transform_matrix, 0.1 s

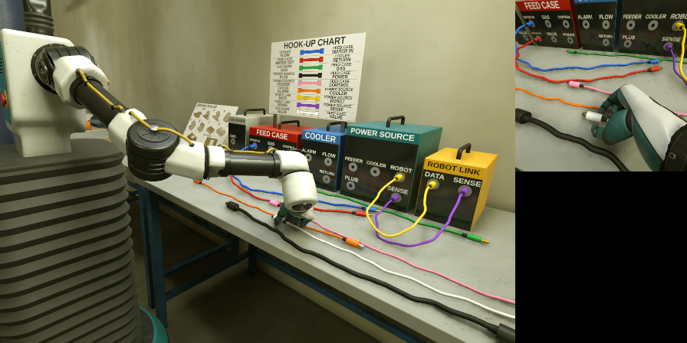R 422 -535 15, 1 61 -79, 100 -1 0, 13, tips 15 27 124, 15 66 125, 7 43 74, -10 40 66, -22 39 60. Base. Camera -177 -1023 377, 68 68 -28, 71 -71 3
matrix: 0.004 1.000 0.006 0.422 0.791 -0.007 0.612 -0.535 0.612 0.002 -0.791 0.015; gripper: 0.013; thumb: 0.015 0.027 0.124; index: 0.015 0.066 0.125; middle: 0.007 0.043 0.074; ring: -0.010 0.040 0.066; little: -0.022 0.039 0.060
base: 0.000 0.000 0.000

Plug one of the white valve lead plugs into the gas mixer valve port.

matrix: 0.005 1.000 0.006 0.423 0.790 -0.007 0.613 -0.535 0.613 0.002 -0.790 0.010; gripper: 0.012; ring: -0.010 0.040 0.065; little: -0.021 0.039 0.059
base: 0.000 0.000 -0.001
